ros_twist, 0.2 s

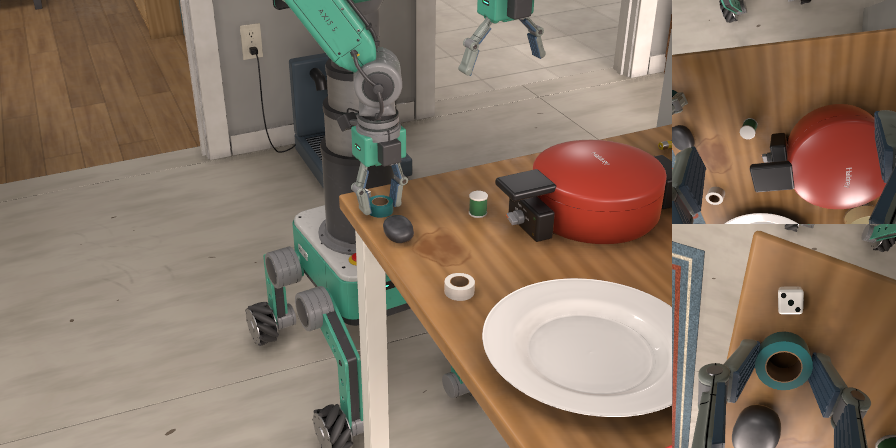R 466 -185 17, 0 0 -100, 2 100 0, 41. L 472 36 209, 0 0 -100, 0 100 0, 116. Camera 1589 -755 750, -78 34 -52, 43 90 -5

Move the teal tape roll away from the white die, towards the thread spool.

right_twist: {linear: {x: 0.000, y: 0.002, z: 0.003}, angular: {x: 0.00, y: 0.00, z: 0.00}}
right_gripper: {position: 0.028}
left_twist: {linear: {x: 0.000, y: 0.000, z: 0.000}, angular: {x: 0.00, y: 0.00, z: 0.00}}
left_gripper: {position: 0.116}
